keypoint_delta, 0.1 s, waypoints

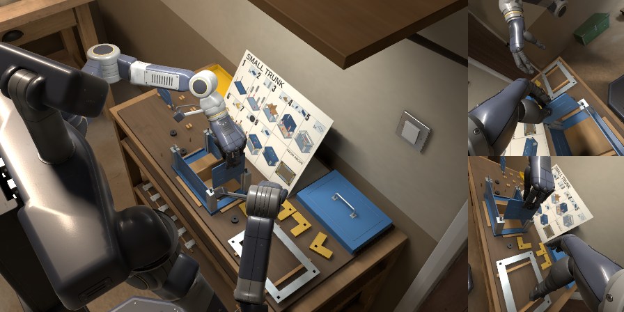R 74 1005 670, 0 100 0, 24 0 97, 96, tips 15 -12 123, 21 106 124, 4 106 125, -13 107 122, -28 104 102. L -18 1016 848, 6 100 -3, -58 6 81, 0, tips 15 -41 125, 24 -55 126, 6 -55 126, -10 -42 59, -22 -41 53. Base. Camera 1222, 0 76 65, 100 0 0

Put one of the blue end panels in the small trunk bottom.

R499500500502501500502500500t500500500r500500500 L500508500500500499500500499t501494498i499504498m500503499r500500499l500500500 B500500500
